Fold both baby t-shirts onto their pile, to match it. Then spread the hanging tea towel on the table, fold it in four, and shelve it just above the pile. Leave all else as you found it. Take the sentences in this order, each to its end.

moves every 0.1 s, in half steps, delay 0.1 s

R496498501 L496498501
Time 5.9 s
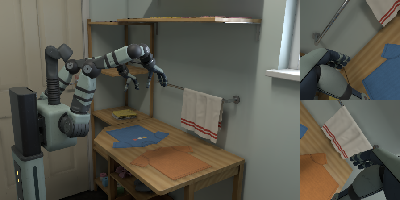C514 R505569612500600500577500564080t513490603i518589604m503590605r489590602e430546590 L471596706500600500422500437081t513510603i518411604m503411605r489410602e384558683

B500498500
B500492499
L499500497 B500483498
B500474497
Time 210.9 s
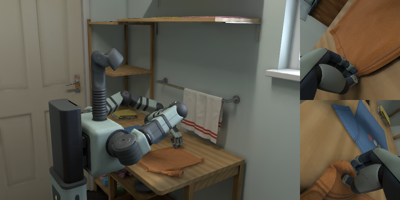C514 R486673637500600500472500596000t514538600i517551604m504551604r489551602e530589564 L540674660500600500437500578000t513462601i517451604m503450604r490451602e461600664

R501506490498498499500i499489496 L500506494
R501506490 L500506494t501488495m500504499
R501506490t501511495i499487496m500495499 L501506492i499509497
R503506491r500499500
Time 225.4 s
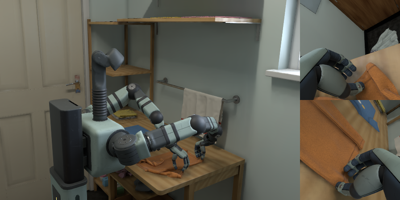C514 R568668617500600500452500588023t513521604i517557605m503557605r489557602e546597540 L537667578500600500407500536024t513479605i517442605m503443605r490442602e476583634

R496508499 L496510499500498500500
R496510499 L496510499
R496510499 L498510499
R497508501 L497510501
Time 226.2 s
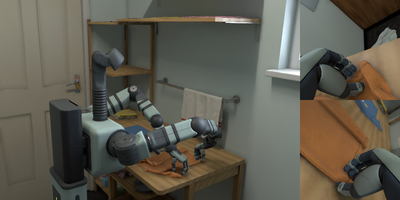C514 R568672617500600500451500587023t513521604i517557605m503557605r489557602e546599541 L537672577500600500406500535024t513479605i517442605m503443605r490442602e478586633

R498498499 L498498499
Rm500501501 L499492502
hold
hold
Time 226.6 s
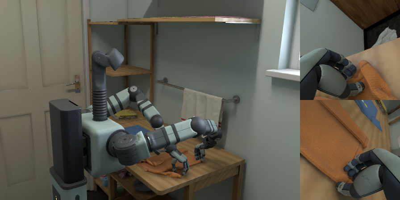C514 R568672617500600500451500587023t513521604i517557605m503557605r489557602e546600541 L537672577500600500406500535024t513479605i517442605m503443605r490442602e478586633

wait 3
L497502501
R496502499 L497504501
R498504499 L498506499
Rm500501500 L498504499
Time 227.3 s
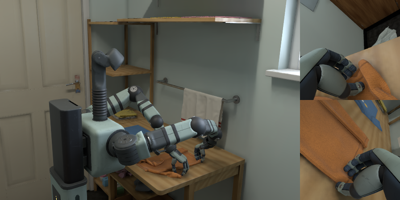C514 R568672617500600500451500587023t513521604i517557605m503557605r489557602e546600541 L537672577500600500406500535024t513479605i517442605m503443605r490442602e478586633

Ri501501501 L498504499
R496504499 L497506501
R496506499 L497506501
Rt500501500i500499500m500499500r500499500 L497506501t500499500i500501500m500501500r500501500
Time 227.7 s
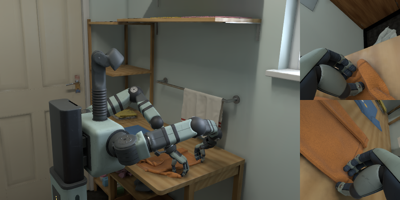C514 R568672617500600501451500587023t513521604i518557606m503557605r489557602e546600541 L537673577500600500406500535024t513479605i517442605m503443605r490442602e479587633

R497506501t500504499i500497499r500496500 Lt500496500i500502500r500504500
Rt501510497i500494498m500498499r500494500 L495506502t501488497i500506498m500503499r500506500
R496506501t501517495i499490497m500496499 L493504502t502480494i500510497m500505498
R496504501t502520493i499488496m500495498 L493504502t502478492i500512496m500506498r500504500
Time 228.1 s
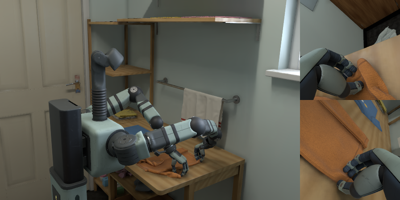C514 R568672618500600501451500587014t513527603i518553604m504555604r489553602e546600541 L537674577500600500406500535015t513474604i517446604m503445605r490447602e479587633

R497504501t501514495m500496499r500498500 L495502502
R497502501t501509497i500493498m500497500r500498500 L495500502t501491496m500504499r500502500
R495504502t501509497r500497500 L493502502t501491496i499507498m500503500r500502500
Ri500492498m500498500 L493502502i499508498
